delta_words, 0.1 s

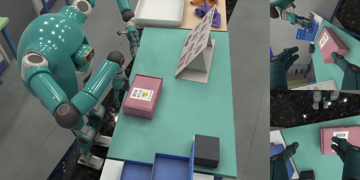R -123 948 806, 0 100 0, 31 0 95, 89, tips 0 -54 146, 12 53 147, -12 52 147. L -60 930 1121, 14 30 -94, -21 94 26, 89, tips 0 54 146, 12 -53 147, -12 -52 147. Base. Camera 1139, -5 75 66, 100 6 0

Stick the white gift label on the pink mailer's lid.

R left 9 up 12 near 20 tipaway 0 open 1t500500500i500501500m500500500 L right 0 open 1t500500500i500500500m500500500 B500500500
